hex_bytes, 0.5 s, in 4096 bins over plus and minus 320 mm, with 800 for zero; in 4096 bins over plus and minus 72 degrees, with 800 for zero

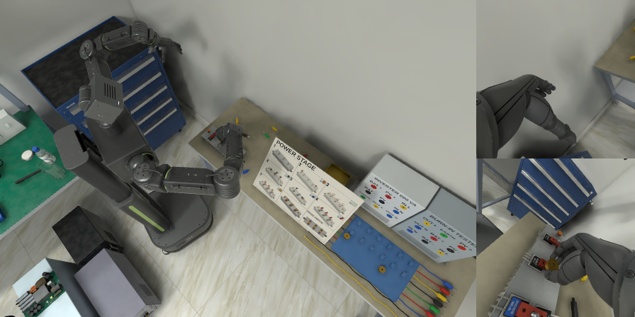R -155 1141 717, 0 100 -1, -64 1 77, 20, tips 13 23 105, 18 56 105, 3 55 106, -11 51 102, -23 52 92. L -392 898 1074, 0 100 0, -83 0 -56, 81, tips 13 10 103, 18 -89 104, 3 -90 105, -11 -90 102, -24 -88 86. Base. Camera 1211, -6 88 47, 100 7 0

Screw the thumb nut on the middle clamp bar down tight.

806806807807802D5FF6F8018407E87FD7DB7EE8077DE7F18007F68008007F58007FF7FD802800800800000800800800800800800800800800800800800800800800800800800
